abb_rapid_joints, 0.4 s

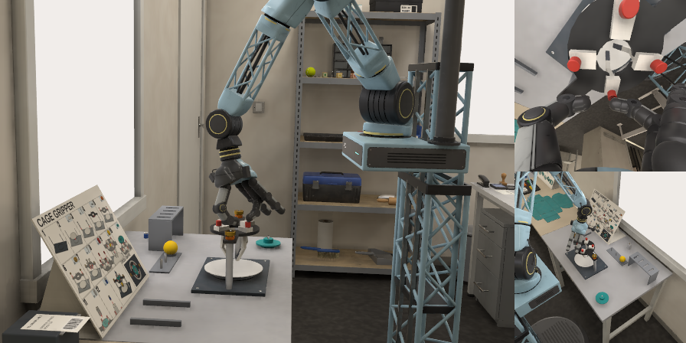R joints -47 44 -28 121 54 41 117, 505 262 179, -21 15 -97, -76 -64 6, 29, tips 0 -27 158, 30 121 160, 0 25 159, -30 121 160. Torso joints 651. Base. Camera 515 1873 574, -3 -99 -15, -100 2 3
MoveAbsJ [-46.9,43.8,-28.0,120.5,53.6,41.1,117.1], vmax, fine, tool0;
g_MoveTo 28.9;
Set_thumb [0.0,-27.3,157.8];
Set_index [30.3,121.2,160.1];
Set_middle [0.0,24.9,159.0];
Set_ring [-30.3,121.2,160.1];
Set_torso [650.9];
Set_base [0.0,0.0,0.0];

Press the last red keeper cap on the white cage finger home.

MoveAbsJ [-46.3,44.6,-27.3,120.6,54.5,40.4,116.2], vmax, fine, tool0;
g_MoveTo 29.7;
Set_thumb [0.0,-27.3,157.6];
Set_index [30.3,123.8,157.5];
Set_middle [0.0,25.6,161.0];
Set_ring [-30.3,125.1,156.3];
